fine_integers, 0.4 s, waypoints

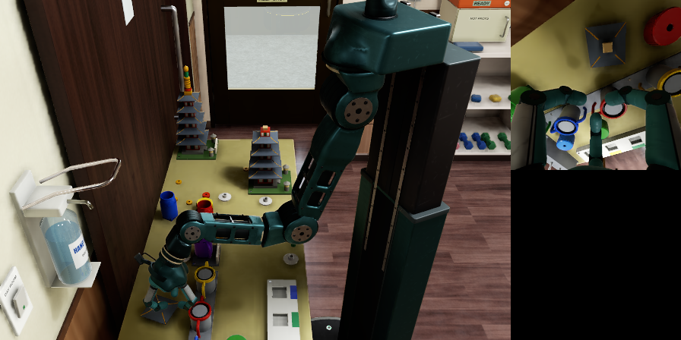R 508 -61 825, 0 0 -100, -99 -15 0, 32, tips 0 -24 136, 21 12 136, -21 12 136. Base. Camera 618 770 1808, -31 -76 -57, -92 39 -1
50807,-6097,82489,23828,-20462,13,3155,0,-2404,13605,2051,1184,13619,-2122,1225,13618,0,0,0

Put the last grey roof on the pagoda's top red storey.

50784,-6056,82558,23832,-20459,39,3158,0,-2400,13605,2073,1166,13612,-2062,1160,13608,3648,-227,-1298
